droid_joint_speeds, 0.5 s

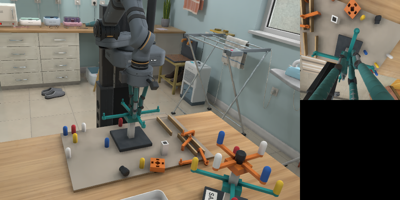R joints 65 -67 41 97 -14 53 108, 509 -127 988, -5 0 -100, 86 -50 -5, 18. Torso joints 858. Base. Camera 1320 -473 1467, -81 40 -43, 41 91 9

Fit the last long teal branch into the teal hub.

[0.01, -0.02, 0.04, 0.02, 0.01, -0.09, 0.05, 0.93, 0.000, 0.000, 0.000, 0.000]
